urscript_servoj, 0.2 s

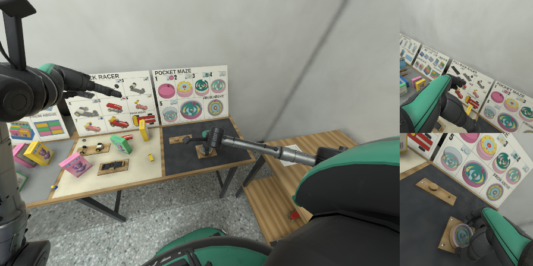R joints 29 50 -52 110 14 -73 73, 469 -227 790, -1 -2 -100, 95 -31 -1, 56, tips 16 9 125, 24 79 125, 7 80 125, -10 41 63, -21 40 57. L joints 38 15 -23 134 6 -99 88, 498 78 1162, 52 -59 -62, -78 -62 -6, 96, tips 15 12 123, 21 -106 124, 4 -106 125, -13 -107 122, -28 -104 102. Torso joints 293. Camera 109 -31 1347, 61 -27 -74, -38 -93 3
servoj([0.4980, 0.8783, -0.9147, 1.9177, 0.2411, -1.2670, 1.2727]) # right
rq_move(107) # right
set_thumb([0.016, 0.009, 0.125]) # right
set_index([0.024, 0.079, 0.125]) # right
set_middle([0.007, 0.080, 0.125]) # right
set_ring([-0.010, 0.041, 0.063]) # right
set_little([-0.021, 0.040, 0.057]) # right
servoj([0.6565, 0.2698, -0.4053, 2.3463, 0.1094, -1.7316, 1.5286]) # left
rq_move(0) # left
set_thumb([0.015, 0.012, 0.123]) # left
set_index([0.021, -0.106, 0.124]) # left
set_middle([0.004, -0.106, 0.125]) # left
set_ring([-0.013, -0.107, 0.122]) # left
set_little([-0.028, -0.104, 0.102]) # left
set_torso([0.293])

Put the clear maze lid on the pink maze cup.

rq_move(109) # right
set_thumb([0.016, 0.008, 0.125]) # right
set_index([0.024, 0.078, 0.126]) # right
set_middle([0.007, 0.079, 0.125]) # right
